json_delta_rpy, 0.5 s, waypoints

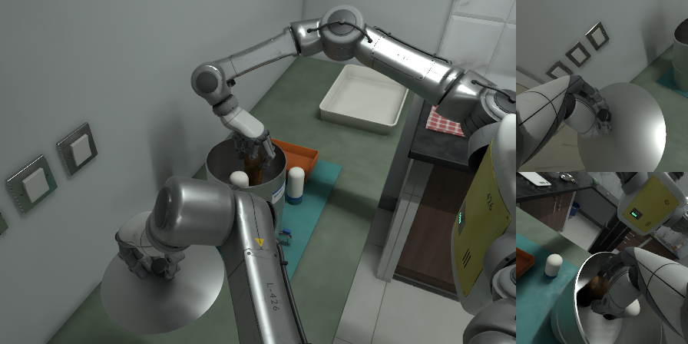R 618 -179 1105, 0 -2 -100, -98 20 -1, 49, tips 13 18 134, 26 84 136, 7 84 136, -11 45 62. L 638 271 1219, 0 0 -100, -96 30 0, 22, tips 15 -30 134, 25 -69 135, 7 -68 136, -11 -63 131. Base. Camera 371 621 1775, 21 -73 -65, -96 -28 1

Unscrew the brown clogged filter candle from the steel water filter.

{"right": {"position": {"x": -1.6, "y": -0.7, "z": -0.2}, "rotation": {"roll": 0.8, "pitch": 0.1, "yaw": -64.7}, "grip": 0.47, "thumb": {"thumb_x": 0.3, "thumb_y": -0.4, "thumb_z": 0.0}, "index": {"index_x": 0.0, "index_y": -1.0, "index_z": 0.0}, "middle": {"middle_x": 0.0, "middle_y": -0.8, "middle_z": 0.0}, "ring": {"ring_x": 0.0, "ring_y": -2.0, "ring_z": 9.0}}, "left": {"position": {"x": -1.0, "y": -0.5, "z": 1.2}, "rotation": {"roll": 0.1, "pitch": 0.0, "yaw": 0.0}, "grip": 0.07, "thumb": {"thumb_x": 0.0, "thumb_y": -18.0, "thumb_z": -5.2}, "index": {"index_x": -1.8, "index_y": 11.7, "index_z": -3.8}, "middle": {"middle_x": -0.2, "middle_y": 7.1, "middle_z": -3.3}, "ring": {"ring_x": 0.0, "ring_y": -0.6, "ring_z": 0.0}}, "base": {"forward": 0.1, "left": -0.2, "turn_left": 0.0}}
